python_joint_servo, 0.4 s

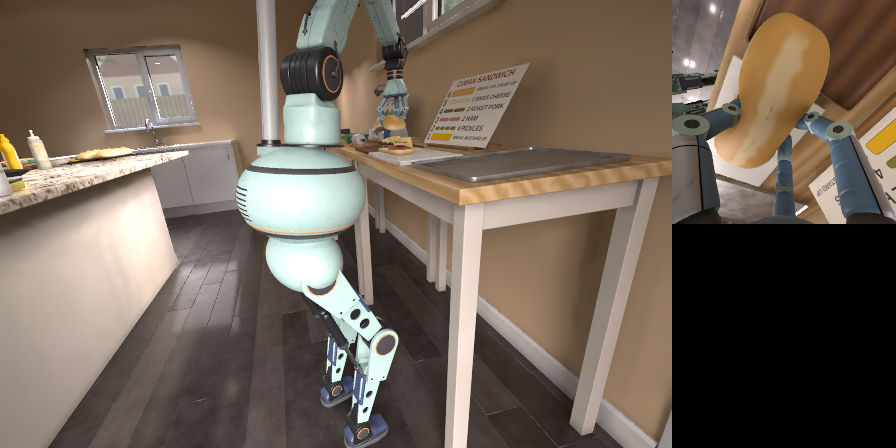R joints -30 25 96 -4 53 48, 438 258 1008, 0 0 -100, 96 -27 0, 43, tips 0 -53 147, 15 10 147, -15 10 147. Torso joints 290. Base. Camera -360 -747 1028, 42 85 -32, 88 -46 -9
arm.servo_j([-0.529, 0.440, 1.673, -0.074, 0.920, 0.846])
arm.gripper.move(0.043)
arm.move_thumb(0.000, -0.053, 0.147)
arm.move_index(0.015, 0.010, 0.147)
arm.move_middle(-0.015, 0.010, 0.147)
torso.move(0.290)
base.move(0.000, 0.000, 0.000)

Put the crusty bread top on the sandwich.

arm.servo_j([-0.417, 0.333, 1.902, -0.065, 0.804, 0.758])
arm.gripper.move(0.041)
arm.move_thumb(0.000, -0.050, 0.147)
arm.move_index(0.015, 0.009, 0.146)
arm.move_middle(-0.015, 0.008, 0.146)
